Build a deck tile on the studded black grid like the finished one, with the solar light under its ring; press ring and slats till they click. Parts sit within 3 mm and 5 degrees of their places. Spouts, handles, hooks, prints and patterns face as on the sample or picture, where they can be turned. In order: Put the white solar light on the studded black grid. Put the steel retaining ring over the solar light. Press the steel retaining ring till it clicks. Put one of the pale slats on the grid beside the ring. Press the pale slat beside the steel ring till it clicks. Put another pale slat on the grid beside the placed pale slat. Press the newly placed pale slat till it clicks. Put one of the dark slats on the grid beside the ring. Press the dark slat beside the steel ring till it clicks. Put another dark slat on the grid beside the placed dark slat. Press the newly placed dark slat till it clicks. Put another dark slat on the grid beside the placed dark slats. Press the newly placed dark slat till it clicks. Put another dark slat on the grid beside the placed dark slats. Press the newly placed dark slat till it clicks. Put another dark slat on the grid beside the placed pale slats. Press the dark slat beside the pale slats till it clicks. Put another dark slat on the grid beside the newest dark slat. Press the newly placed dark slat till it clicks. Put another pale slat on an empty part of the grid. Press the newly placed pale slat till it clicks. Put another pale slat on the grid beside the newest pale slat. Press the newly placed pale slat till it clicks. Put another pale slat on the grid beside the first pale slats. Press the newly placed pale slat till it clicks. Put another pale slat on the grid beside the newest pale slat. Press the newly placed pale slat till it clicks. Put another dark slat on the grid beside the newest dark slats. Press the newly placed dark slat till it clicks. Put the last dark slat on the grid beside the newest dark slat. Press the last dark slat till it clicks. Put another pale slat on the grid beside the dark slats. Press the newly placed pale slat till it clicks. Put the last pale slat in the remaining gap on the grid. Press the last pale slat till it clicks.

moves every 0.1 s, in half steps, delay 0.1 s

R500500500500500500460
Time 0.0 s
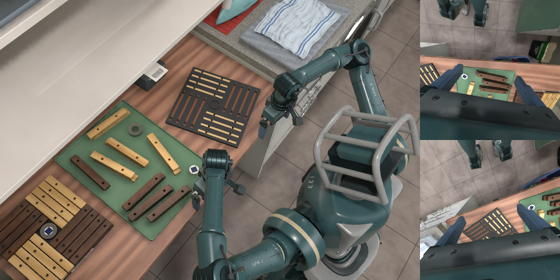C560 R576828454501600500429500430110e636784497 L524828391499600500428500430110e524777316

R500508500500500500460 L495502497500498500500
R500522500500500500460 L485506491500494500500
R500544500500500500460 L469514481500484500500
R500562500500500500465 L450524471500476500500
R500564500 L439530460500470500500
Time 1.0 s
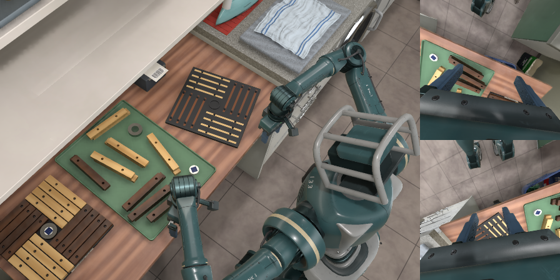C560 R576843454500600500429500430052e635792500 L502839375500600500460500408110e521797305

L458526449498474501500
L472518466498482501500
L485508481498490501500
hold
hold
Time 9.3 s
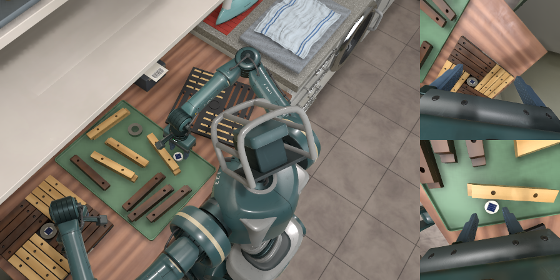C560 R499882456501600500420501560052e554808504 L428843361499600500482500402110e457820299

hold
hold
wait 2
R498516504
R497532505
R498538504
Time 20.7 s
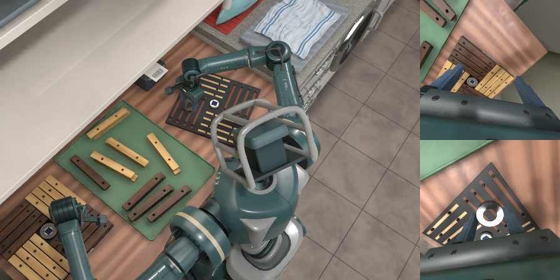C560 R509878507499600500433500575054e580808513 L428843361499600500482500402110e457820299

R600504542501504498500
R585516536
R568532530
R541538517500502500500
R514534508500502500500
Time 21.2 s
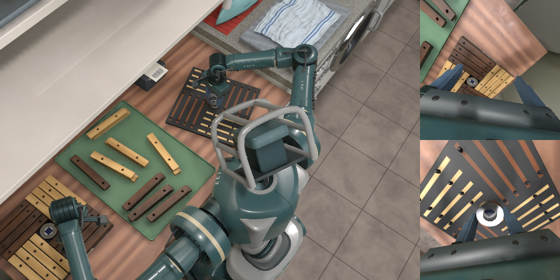C560 R531882517500600500435500576054e604811513 L429843361499600500482500402110e457820299

R502520501
hold
hold
hold
R498502499
R498508499
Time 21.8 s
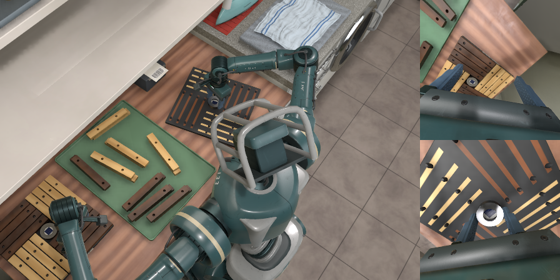C560 R532886517500600500436500577054e605812513 L428843361499600500482500402110e457820299

R498510499
R500510500
hold
hold
hold
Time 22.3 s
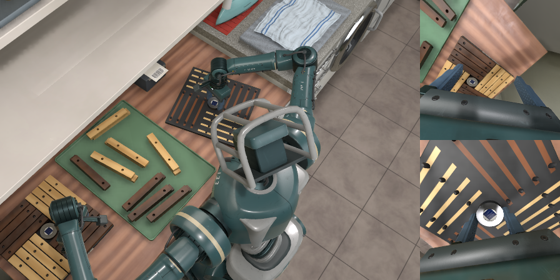C560 R532888517500600500436500577054e605813513 L428843361499600500482500402110e457820299

R500500500500500500510
R500500500500500500509
hold
hold
R500496500
R500486500
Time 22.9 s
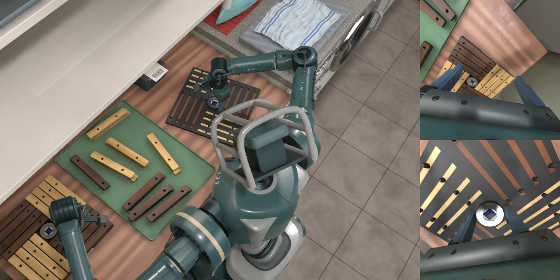C560 R532888517500600500436500577063e605813513 L428843361499600500482500402110e457820299

R500484500
R500490500
hold
hold
R500500500500500500467
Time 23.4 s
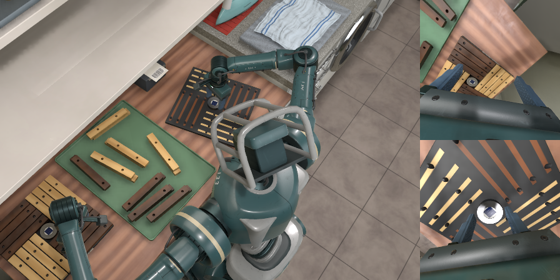C560 R532886517500600500436500577063e605812513 L428843361499600500482500402110e457820299

hold
hold
hold
hold
hold
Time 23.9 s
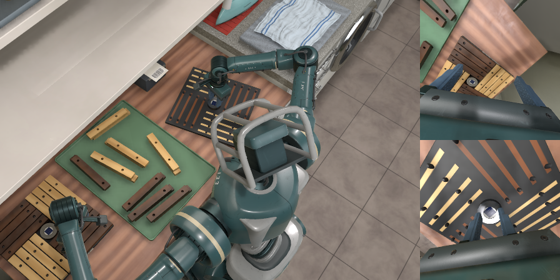C560 R532886517500600500436500577031e605812513 L428843361499600500482500402110e457820299

hold
R500506500
R500514500
R500520500
R500524500
R500530500
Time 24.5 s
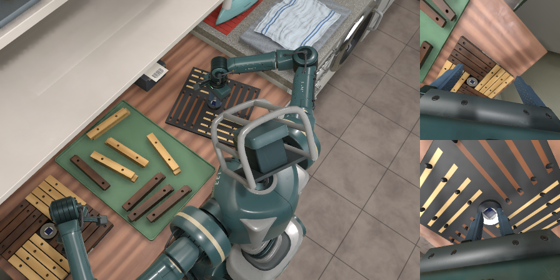C560 R532887517500600500436500577030e605813513 L429843361499600500482500402110e457820299

R500534500
R500534500
hold
hold
R500520500
R498502499
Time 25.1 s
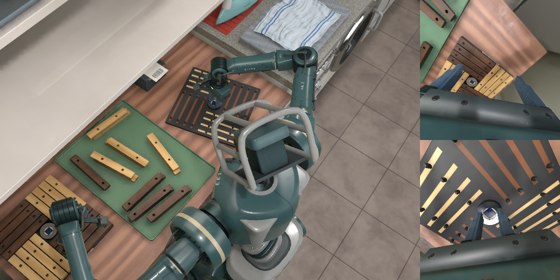C560 R532887517500600500436500577030e604813513 L429843360499600500482500402110e457820299

R493476492500506500500
R484452480501514503513
R472456467501526503500e484476500
R465482459500534500500e469482504
R461498454498538499500e457488504
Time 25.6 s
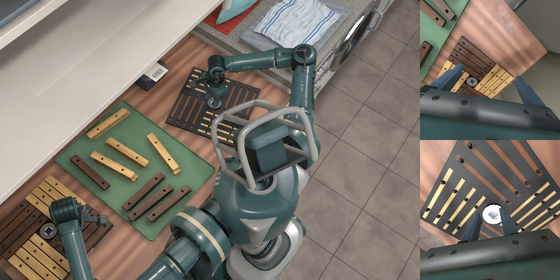C560 R528880512500600500447500585043e603810513 L429843361499600500482500402110e457820299

R461500454500538500500
R461500454500538500500
R462500452500538500500
R460500451500538500500
R459500453499538502500
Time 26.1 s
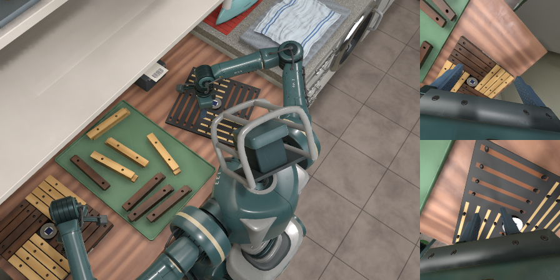C560 R518880500500600500479500598043e591808514 L428843361499600500482500402110e457820299

R461500454499538502500
R461500454500538500500
R462500452500538500500e444490490
R462500452500538500500e445490489
R461500454499538502500e446494487
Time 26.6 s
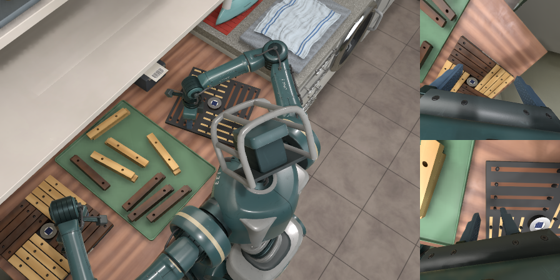C560 R507880487500600500513500599043e577807512 L428843361499600500482500402110e457820299

R461502454499538502500e447498485
R461500454500538500500e448496483
R461500454500538500500e447496481
R459500453499538502500e448496479
R460500451499538502500
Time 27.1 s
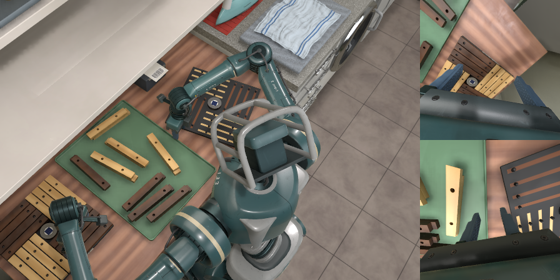C560 R497880475500600500546499589043e563805508 L428843361499600500482500402110e457820299

R462500452500538500500
R461500454500538500500
R463500455499536502500
R466502457497534501500
R474504468498526499500
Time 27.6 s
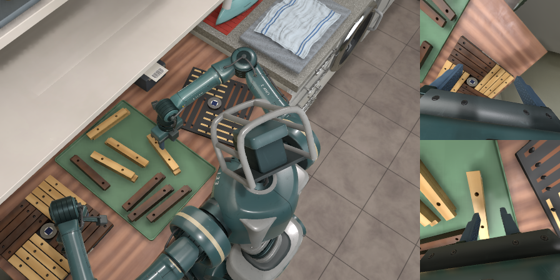C560 R487880463500600500573500568043e550805502 L428843361499600500482500402110e457820299

R483506482500516500500
R491504491
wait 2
R500500500500500500500
R500502500
R499512502
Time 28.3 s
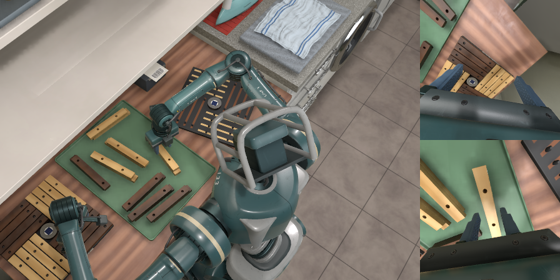C560 R484881459500600500580500560043e545806498 L428843361499600500482500402110e457820299

R499522502
R500526500
R500526500
R500516500
R500508500
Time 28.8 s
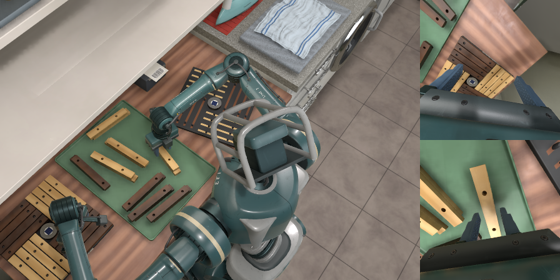C560 R484886459500600500580500560043e544808498 L428843361499600500482500402110e457820299

hold
hold
R500500500500500500460
R500500500500500500460
R500500500500500500463
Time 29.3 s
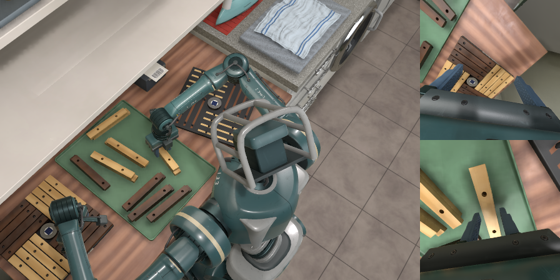C560 R484887459500600500580500560037e544809498 L428843361499600500482500402110e457820299

hold
hold
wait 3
R500488500
R503474504
R509460521500496500500
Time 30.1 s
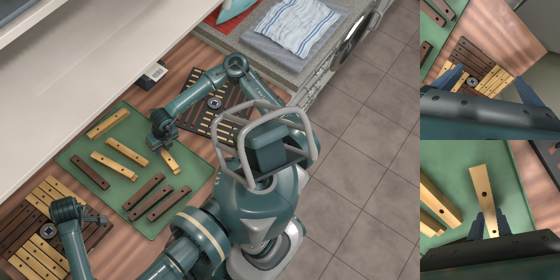C560 R484886459500600500580500560025e544808498 L428843361499600500482500402110e457820299

R521454541500490500500
R535466566500486500500
R543486584500482500500e569490537
R549498594500478500500
R551500595500478500500
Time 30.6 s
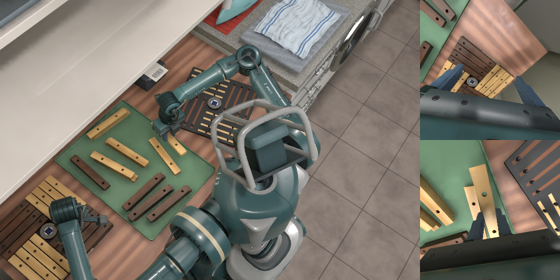C560 R490878472500600500574500568025e556804505 L428843361499600500482500402110e457820299

R551500595501480498500
R551500595501480498500
R549500594500478500500
R548500596500478500500
R550500597503478499500e561506510
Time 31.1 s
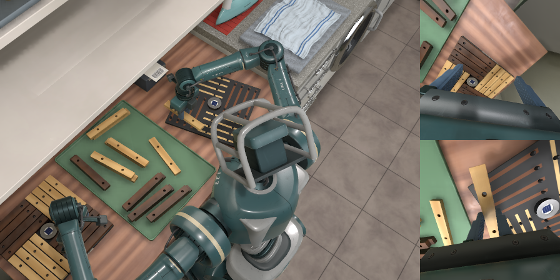C560 R503878497500600499559501581025e576806512 L428843361499600500482500402110e457820299

R551500595503478499500e554502506
R549500594500478500500e550504504
R549500594500478500500
R545508585500480500500
R538516573502484501500
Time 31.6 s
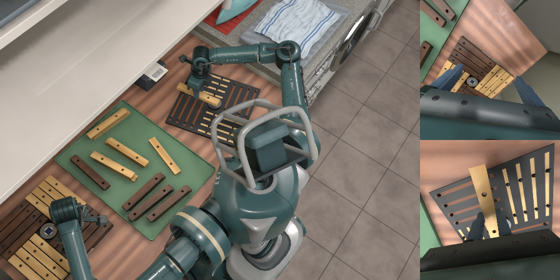C560 R516878522500600499542501591025e590808514 L428843361499600500482500402110e457820299

R522522544502490501500
R508524518
R502516505501498498500
hold
hold
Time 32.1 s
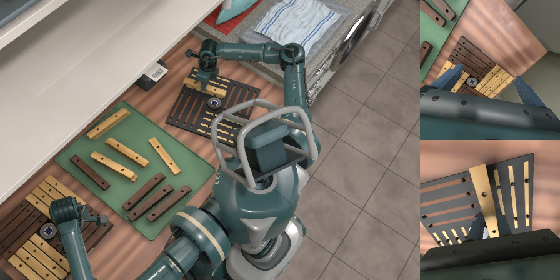C560 R522883533500600500534500594025e593811514 L428843361499600500482500402110e457820299

hold
R499506497
R497514496500502500500
R497518496
R498516499
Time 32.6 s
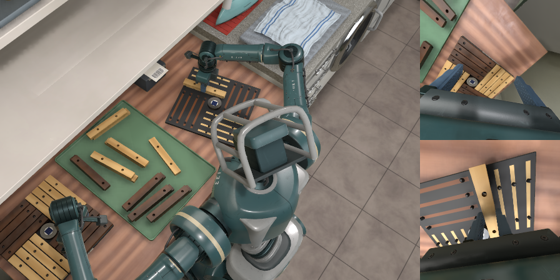C560 R522885533500600500535500594025e593812514 L428843361499600500482500402110e457820299

R500516500
R500514500
R500510500
hold
hold
